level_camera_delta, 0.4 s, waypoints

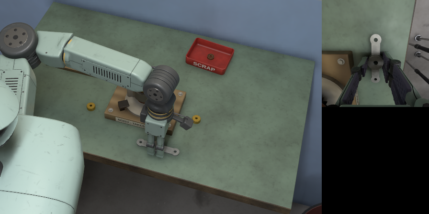R 26 1146 799, 0 100 0, -30 0 -95, 33. Base. Camera 1166, 2 78 63, 100 -3 0

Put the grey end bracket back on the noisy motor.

R485354560500499500493 B500500500
